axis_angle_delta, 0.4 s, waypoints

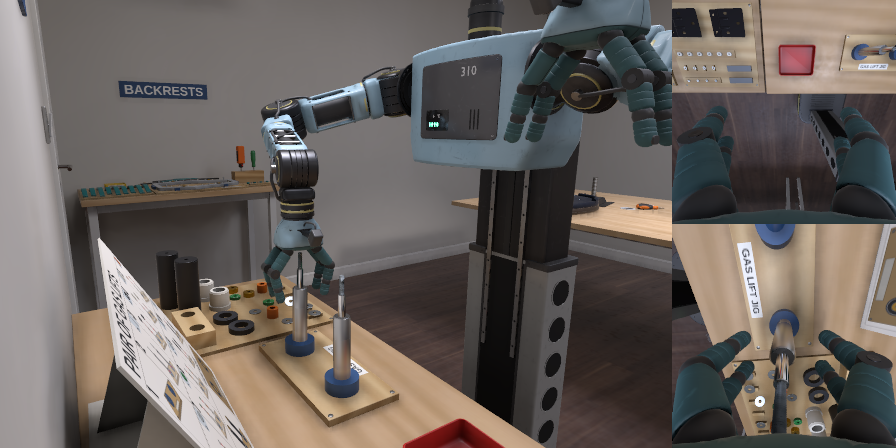R 419 -71 126, 1 2 -100, 100 -7 1, 69, tips 19 -41 131, 19 43 131, -19 44 131, -19 -42 131. L 321 372 412, 0 0 -100, 0 -100 0, 112, tips 19 66 131, 19 -66 131, -19 -66 131, -19 66 131. Base. Camera 758 632 416, -50 -84 -21, -86 51 0

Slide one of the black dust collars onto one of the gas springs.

right position: 1.0 -1.9 6.7; rotation: 1.00 -0.08 0.00 7.5; gripper: 6.6; thumb: 0.0 0.0 0.0; index: 0.0 -0.2 0.1; middle: 0.0 -0.2 0.1; ring: 0.0 0.1 0.1
left position: 0.0 0.0 0.0
base: 0.0 0.0 0.0
